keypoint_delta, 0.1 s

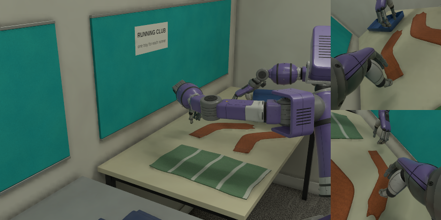R 413 693 1934, 0 100 0, -99 0 15, 44, tips 15 18 124, 21 76 125, 4 76 125, -12 77 122. L 148 718 1834, 0 100 0, -64 0 -77, 43, tips 14 -18 124, 21 -76 125, 4 -77 125, -12 -77 122. Base. Camera 823, -1 34 94, 100 2 0

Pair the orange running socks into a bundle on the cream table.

R499500499506500499497500501t500500500i500500500r500499500 L499500499498500497503500504t500500500i500500500m500500500r500500500 B509487486
